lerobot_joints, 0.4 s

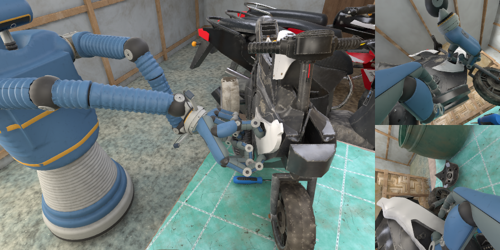R joints 97 -15 42 30 68 38 31, 1102 73 280, 91 42 -1, 30 -67 -68, 29, tips 29 37 178, 30 113 180, 11 70 120, -18 65 107. L joints 98 -3 -2 78 3 89 2, 961 250 128, 95 0 -30, -30 -1 -95, 18, tips 27 -51 198, 37 -94 197, 7 -95 198, -22 -94 193. Torso joints 74. Camera 1188 -488 783, -43 67 -60, 87 48 -8
{"right_j1.pos": 97.5, "right_j2.pos": -15.5, "right_j3.pos": 42.3, "right_j4.pos": 29.8, "right_j5.pos": 68.2, "right_j6.pos": 37.8, "right_j7.pos": 30.6, "right_grip.pos": 19, "right_thumb_x.pos": 28.9, "right_thumb_y.pos": 37.2, "right_thumb_z.pos": 178.4, "right_index_x.pos": 30.0, "right_index_y.pos": 113.3, "right_index_z.pos": 180.4, "right_middle_x.pos": 10.7, "right_middle_y.pos": 69.9, "right_middle_z.pos": 119.6, "right_ring_x.pos": -18.3, "right_ring_y.pos": 64.7, "right_ring_z.pos": 106.7, "left_j1.pos": 98.4, "left_j2.pos": -2.9, "left_j3.pos": -2.0, "left_j4.pos": 77.7, "left_j5.pos": 3.3, "left_j6.pos": 89.4, "left_j7.pos": 1.6, "left_grip.pos": 11, "left_thumb_x.pos": 26.5, "left_thumb_y.pos": -50.8, "left_thumb_z.pos": 197.6, "left_index_x.pos": 37.2, "left_index_y.pos": -93.5, "left_index_z.pos": 197.3, "left_middle_x.pos": 7.0, "left_middle_y.pos": -95.1, "left_middle_z.pos": 198.2, "left_ring_x.pos": -22.2, "left_ring_y.pos": -93.9, "left_ring_z.pos": 192.7, "t1.pos": 74.0}

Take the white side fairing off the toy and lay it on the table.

{"right_j1.pos": 95.3, "right_j2.pos": -16.8, "right_j3.pos": 42.7, "right_j4.pos": 25.0, "right_j5.pos": 69.3, "right_j6.pos": 37.1, "right_j7.pos": 27.6, "right_grip.pos": 18, "right_thumb_x.pos": 28.9, "right_thumb_y.pos": 37.1, "right_thumb_z.pos": 178.5, "right_index_x.pos": 30.0, "right_index_y.pos": 113.2, "right_index_z.pos": 180.4, "right_middle_x.pos": 11.4, "right_middle_y.pos": 69.9, "right_middle_z.pos": 119.8, "right_ring_x.pos": -18.3, "right_ring_y.pos": 65.4, "right_ring_z.pos": 106.5, "left_j1.pos": 99.0, "left_j2.pos": -3.0, "left_j3.pos": -2.0, "left_j4.pos": 78.4, "left_j5.pos": 3.3, "left_j6.pos": 88.8, "left_j7.pos": 1.6, "left_grip.pos": 2, "left_thumb_x.pos": 29.4, "left_thumb_y.pos": -89.1, "left_thumb_z.pos": 182.6, "left_index_x.pos": 36.8, "left_index_y.pos": -79.9, "left_index_z.pos": 192.5, "left_middle_x.pos": 7.2, "left_middle_y.pos": -89.8, "left_middle_z.pos": 196.4, "left_ring_x.pos": -22.0, "left_ring_y.pos": -91.5, "left_ring_z.pos": 191.8, "t1.pos": 74.3}
